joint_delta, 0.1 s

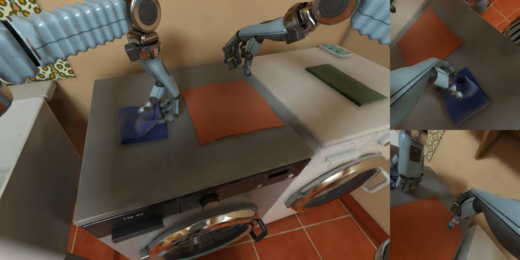R joints 47 91 -21 107 90 -54 10, 584 -291 143, 0 0 -100, 92 39 0, 37, tips 16 62 127, 25 116 127, 7 116 127, -11 117 122, -28 119 106. L joints 103 29 -73 68 96 -91 -31, 561 -20 57, 2 71 -71, 2 71 71, 42, tips 16 -59 128, 25 -118 127, 7 -118 128, -11 -119 122, -28 -121 106. Torso joints 285. Camera 160 -24 391, 66 -20 -72, -29 -96 0

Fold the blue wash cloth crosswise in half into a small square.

R499500500500500501500501t500500500i500499500m500500500r500500500l499500500 L505489512489512513502499t500500500i500500500m500500500r500500500l500500500
